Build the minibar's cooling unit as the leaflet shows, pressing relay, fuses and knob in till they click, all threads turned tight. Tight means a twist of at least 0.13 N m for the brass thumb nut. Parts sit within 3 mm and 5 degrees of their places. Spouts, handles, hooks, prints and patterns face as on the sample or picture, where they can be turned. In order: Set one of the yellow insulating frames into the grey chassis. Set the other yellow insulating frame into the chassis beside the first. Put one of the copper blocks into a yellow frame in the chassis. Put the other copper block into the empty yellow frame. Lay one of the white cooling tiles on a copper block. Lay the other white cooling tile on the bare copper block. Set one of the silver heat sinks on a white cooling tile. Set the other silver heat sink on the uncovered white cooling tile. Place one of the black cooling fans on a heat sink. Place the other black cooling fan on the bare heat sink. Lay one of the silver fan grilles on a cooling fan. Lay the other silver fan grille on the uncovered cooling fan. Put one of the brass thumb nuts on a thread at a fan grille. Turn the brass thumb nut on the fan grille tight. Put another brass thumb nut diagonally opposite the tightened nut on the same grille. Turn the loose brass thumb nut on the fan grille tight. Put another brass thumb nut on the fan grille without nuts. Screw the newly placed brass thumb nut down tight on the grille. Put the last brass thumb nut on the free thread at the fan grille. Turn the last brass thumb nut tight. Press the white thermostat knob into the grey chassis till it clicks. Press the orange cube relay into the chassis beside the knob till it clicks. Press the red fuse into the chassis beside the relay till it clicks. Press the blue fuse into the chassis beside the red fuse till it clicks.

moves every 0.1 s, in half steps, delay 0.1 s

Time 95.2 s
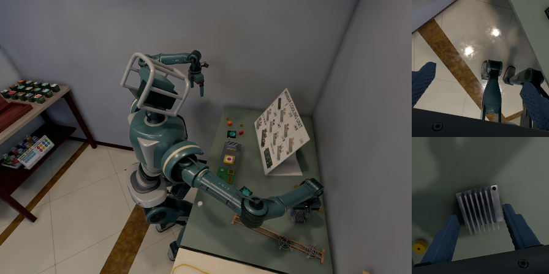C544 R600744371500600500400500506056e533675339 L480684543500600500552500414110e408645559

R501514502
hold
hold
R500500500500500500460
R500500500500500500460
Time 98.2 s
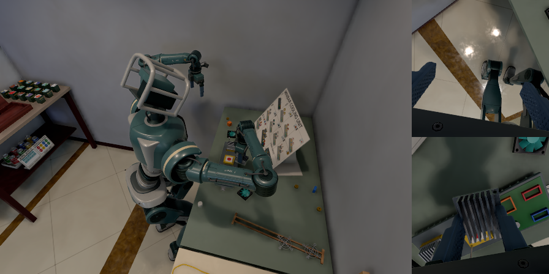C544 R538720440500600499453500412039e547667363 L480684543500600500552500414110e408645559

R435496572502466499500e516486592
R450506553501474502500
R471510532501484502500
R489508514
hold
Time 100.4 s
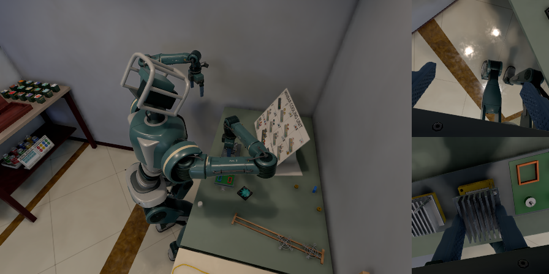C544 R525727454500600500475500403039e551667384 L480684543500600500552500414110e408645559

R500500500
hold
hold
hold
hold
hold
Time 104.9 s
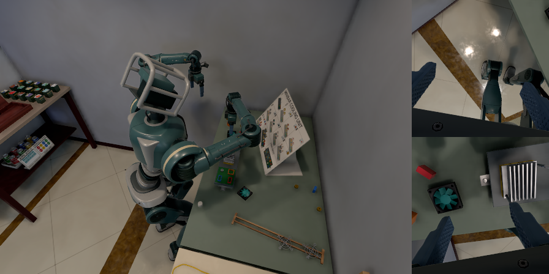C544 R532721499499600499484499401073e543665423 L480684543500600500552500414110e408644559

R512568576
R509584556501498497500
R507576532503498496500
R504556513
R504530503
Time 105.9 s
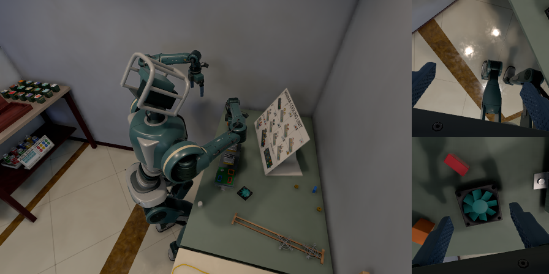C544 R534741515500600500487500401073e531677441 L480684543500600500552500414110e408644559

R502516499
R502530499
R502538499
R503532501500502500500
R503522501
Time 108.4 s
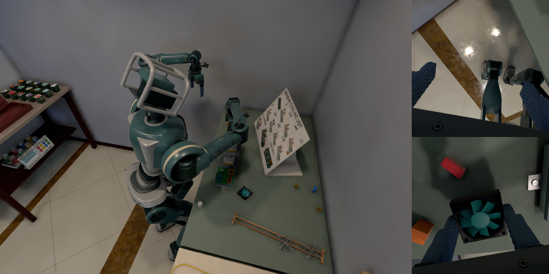C544 R534737513500600500485500401056e534675438 L480684543500600500552500414110e408644559

R493442412499508503500
R492458400499510503500
R492472395499510503500
R492480400498510501500
R492498424
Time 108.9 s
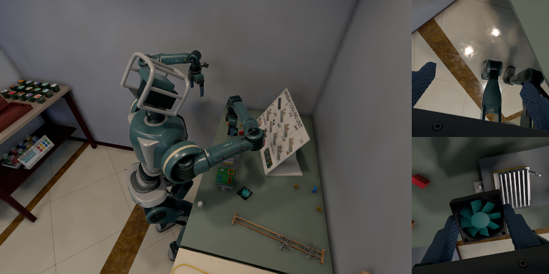C544 R533722490500600501478501402056e546666416 L480684543500600500552500414110e408644559

R495510453498504501500
R497512479
hold
hold
hold
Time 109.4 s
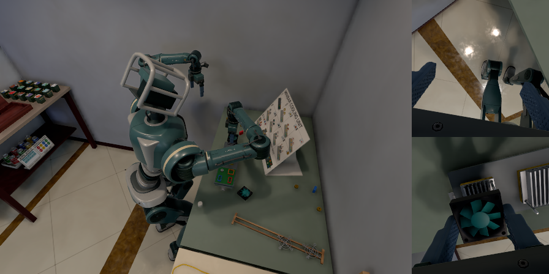C544 R532722478500600500475500403056e549666406 L480684543500600500552500414110e408644559

R500502500
R500506500
R502508499
R501510497
R499510498
R500510500
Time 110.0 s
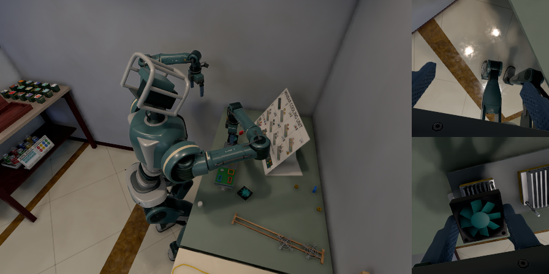C544 R532724478500600500475500403056e549666406 L480684543500600500552500414110e408644559

R500510500
R500510500
R500510500
R500512500
R500512500
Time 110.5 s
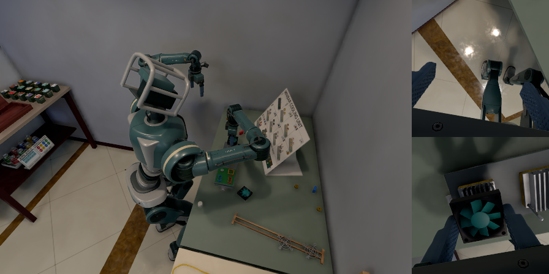C544 R532727478500600500475500403056e549668406 L480684543500600500552500414110e408644559

R500510500
R500510500
R500514500
R500500500
hold
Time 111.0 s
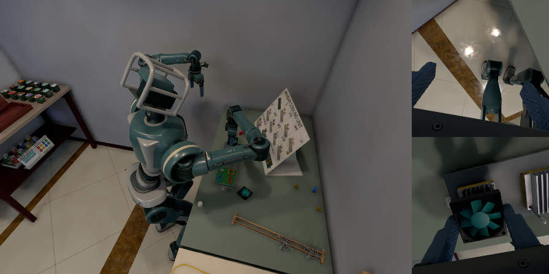C544 R532728478501600499475500403056e549669406 L480684543500600500552500414110e408644559

hold
hold
hold
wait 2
R498500501
R499502503
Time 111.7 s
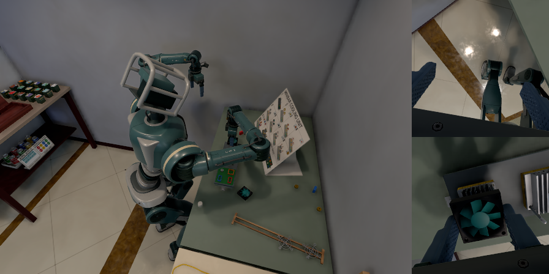C544 R532728478500600500475500403056e549669406 L480684543500600500552500414110e408644559

hold
R498502501
R500504500
R500506500
R500508500
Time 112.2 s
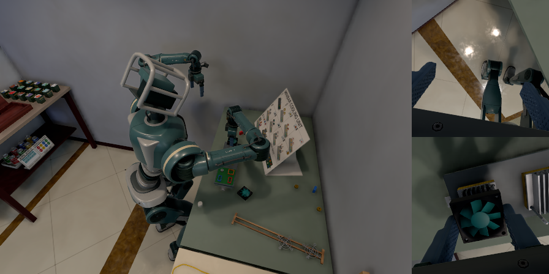C544 R532729478500600500475500403056e549669406 L480684543500600500552500414110e408644559

R499508498
R499508498
R500508500
R500510500
R500510500
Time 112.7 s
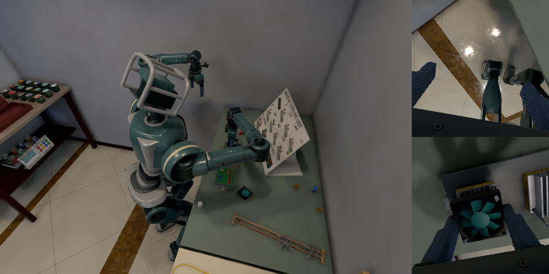C544 R532732478500600500475500403056e549670406 L480684543500600500552500414110e408644559

R500508500
hold
R500502500
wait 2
R500502500500498500511
hold
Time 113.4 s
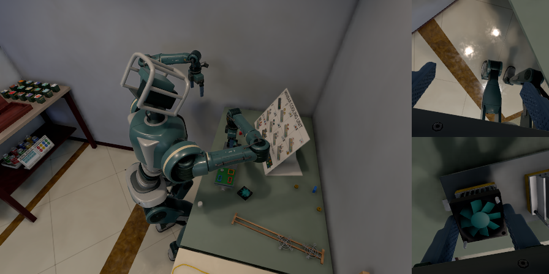C544 R532733478500600500475500403056e549671406 L480684543500600500552500414110e408644559

hold
hold
R500496500
R500484500
R502466499500500500506
R508444489500496500500
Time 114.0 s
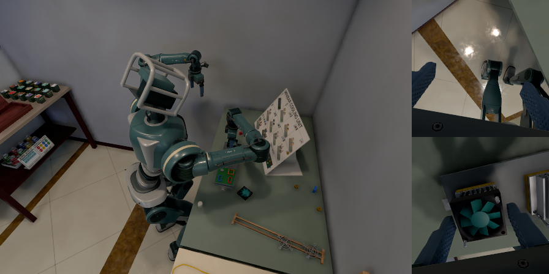C544 R532732478500600500476500403067e549671406 L480684543500600500552500414110e408644559

R516436474500490500500
R533458449500478500500
R545486427499468503500
R543504415499464503500
R533506413500464500500
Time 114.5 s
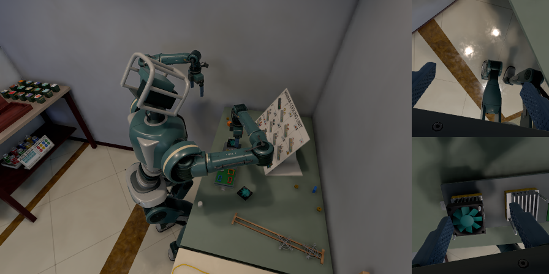C544 R538721468500600500490500400073e551666394 L480684543500600500552500414110e408644559

R523504409500464500500
R516502408500464500500
R510498406498464501500
R505496404498464501500
R500494402500464500500
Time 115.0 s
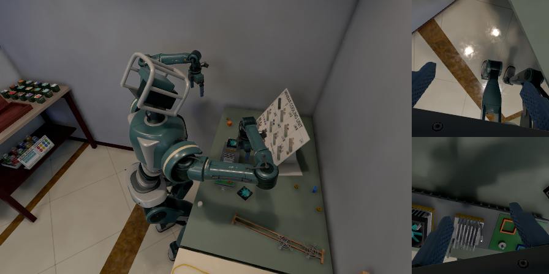C544 R544722444500600500523500403073e549668369 L480684543500600500552500414110e408644559

R495496402500464500500
R495502402498464501500
R495512402498466501500
R495530407500468500500
R494550419500470500500
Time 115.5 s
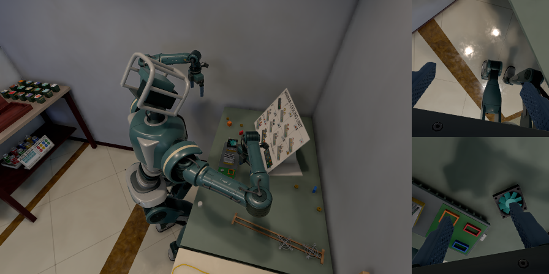C544 R543722418500600500553500415073e537671343 L480684543500600500552500414110e408644559

R495568440498476501500
R496576460498484501500
R497562479
R498542492500498500500
R502520499
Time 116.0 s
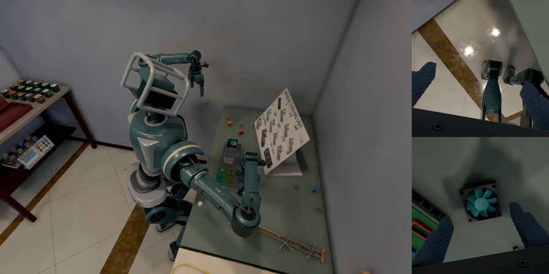C544 R542738404500600500568500427073e526675331 L480684543500600500552500414110e408644559

hold
hold
R498500501
R498508501
R500520500
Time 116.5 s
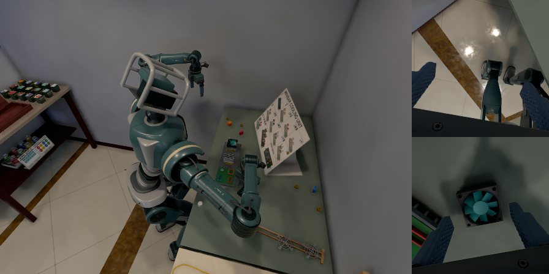C544 R542741404500600500568500427073e526675332 L480684543500600500552500414110e408644559

R499532498
R499536498
R500530500
R502518499
R500508500
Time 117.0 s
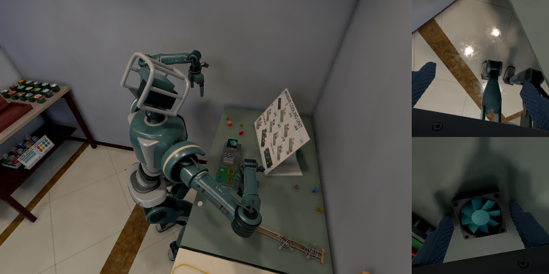C544 R542749404500600500568500427073e527677332 L480684543500600500552500414110e408644559

hold
hold
R500500500500502500460
R500500500500502500460
R500500500500500500460
R500500500500500500460
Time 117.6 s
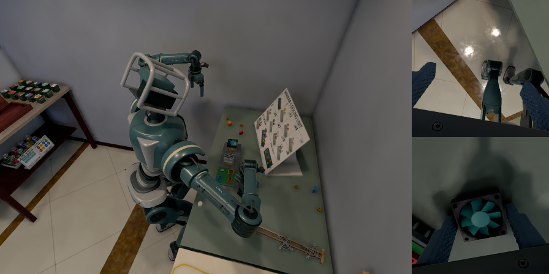C544 R542749404500600500567500426059e527677332 L480684543500600500552500414110e408644559

R500500500500500500460
R500500500500500500490
R500500500500500500490
R500500500500500500490
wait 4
R500484500
R501464502
R499434507500498500500
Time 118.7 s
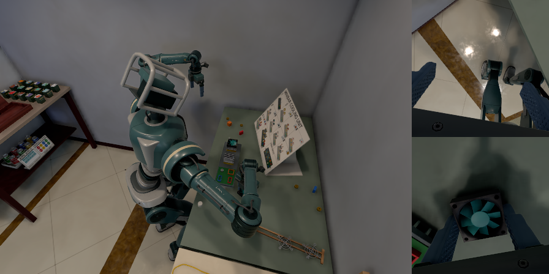C544 R542747404500600500567500426056e527677332 L480684543500600500552500414110e408644559

R497412512500496500500e503478501 Le500500500
R492404529500490500500
R486408545500486500500
R478424564498480501500
R473442582500474500500
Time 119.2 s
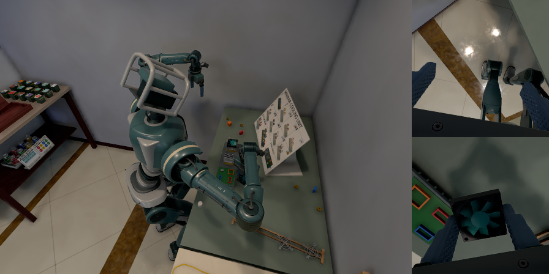C544 R540725411500600500573500432056e530672335 L480684543500600500552500414110e408644559

R469464593501470502500
R467482598501468502500e558474603
R466496601500466500500
R465502603502466499500
R466508601503466501500
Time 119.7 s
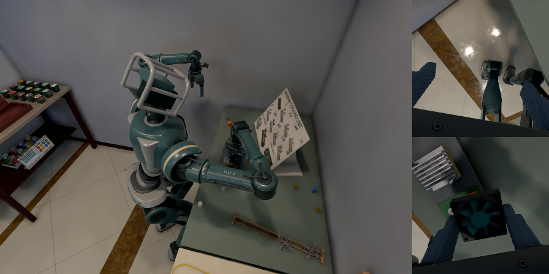C544 R531718436500600499590500456056e545666360 L480684543500600500552500414110e408645559

R468514591502470499500
R477518567500478500500
R486520540500486500500
R494512516
R499504503
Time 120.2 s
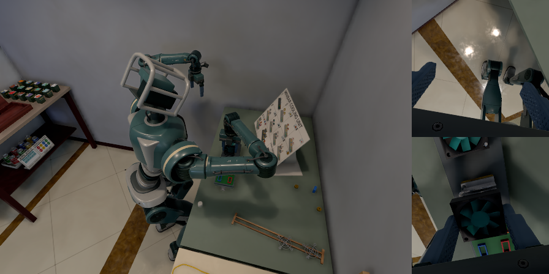C544 R525722454500600499597500475056e551667383 L480684543500600500552500414110e408645559

hold
hold
R500500500
R500504500
R502506499
R502508499
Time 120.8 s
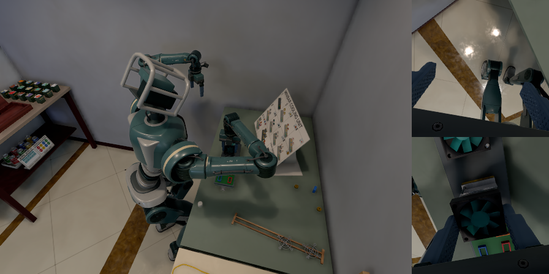C544 R525722454500600500597500475056e551667384 L480684543500600500552500414110e408645559

R504510498
R502510499
R502510499
R500510500
R500510500
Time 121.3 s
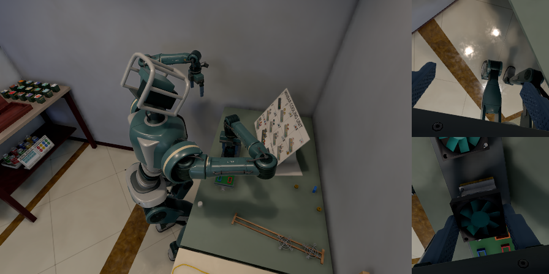C544 R526725454500600500597500475056e551669383 L480684543500600500552500414110e408645559

R500510500
R500512500
R500512500
R500510500
R500510500
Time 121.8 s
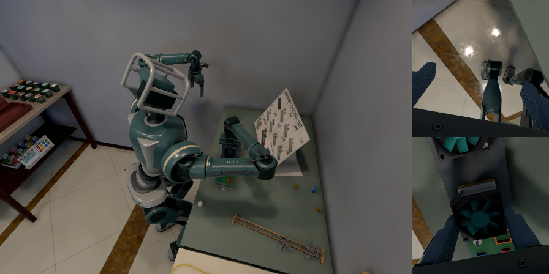C544 R526728454500600500597500475056e551670384 L480684543500600500552500414110e408645559

R500510500
R500512500
R500510500
R500510500
R500510500
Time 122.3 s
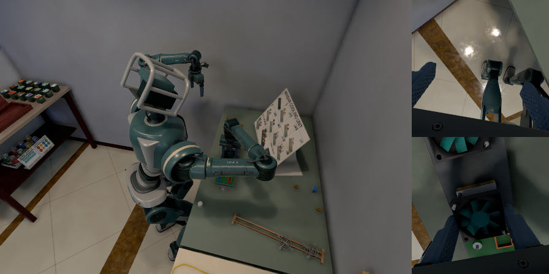C544 R526731454500600500597500475056e551672384 L480684543500600500552500414110e408645559

R499510498
R500506500
R500502500
hold
hold
R500502500500500500511
